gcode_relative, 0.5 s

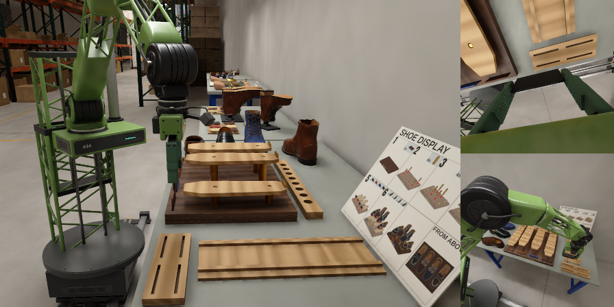R 964 -192 193, 0 0 -100, 74 -68 0, 89. Base. Camera 1581 -648 467, -66 69 -29, 72 70 1

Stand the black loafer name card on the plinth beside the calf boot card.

G91 G1 X-46.0 Y35.2 Z0.4 A0.0 B0.0 C0.0 S85.2
